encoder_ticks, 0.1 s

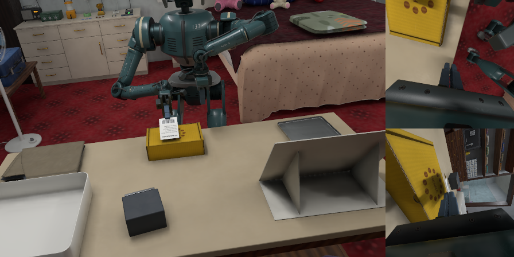R joints 27 26 -60 117 -26 -62 -27, 507 -37 928, 95 22 -24, 24 5 97, 0. L joints 111 31 -115 112 101 -71 -1, 407 106 955, 3 0 -100, -97 -23 -3, 4. Torso joints 387. Base. Camera 1714 275 1593, -85 -15 -51, -12 99 -8
2355,2344,1369,3383,1749,1347,1746,0,3316,2404,740,3325,3196,1240,2034,4,387,0,0,2048

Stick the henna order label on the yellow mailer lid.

2333,2348,1363,3366,1716,1371,1769,0,3288,2319,751,3206,3191,1239,2009,7,387,0,0,2048
